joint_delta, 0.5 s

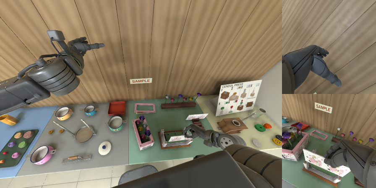R joints -54 19 37 137 65 -57 3, 246 -313 197, 5 46 -89, 99 -17 -4, 0, tips 13 32 104, 20 44 105, 5 44 105, -8 34 50, -17 32 47. L joints 89 45 -73 132 15 -77 166, 539 63 621, 67 -74 -3, -74 -67 1, 81, tips 13 10 103, 18 -89 104, 3 -90 105, -11 -90 102, -24 -88 86. Torso joints 886. Base. Camera 128 -19 755, 65 -17 -74, -25 -97 0

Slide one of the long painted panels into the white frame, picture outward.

R504494476482492511483500t501507498i499496499m500497498r500500499l500500500 B500500500
